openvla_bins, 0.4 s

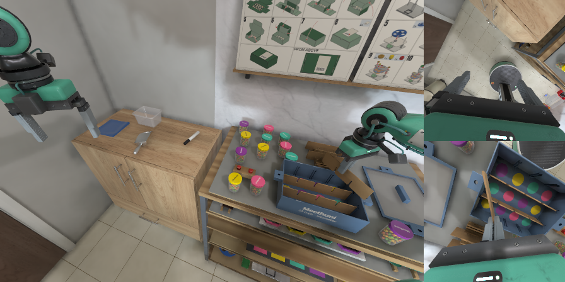R 449 97 571, 0 77 64, -96 18 -21, 2. L -342 -17 399, 0 77 63, 99 -9 10, 110. Base. Camera 574, 0 -77 -64

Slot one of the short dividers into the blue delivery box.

116 148 109 127 178 169 0 128 128 128 128 128 128 255 128 128 128
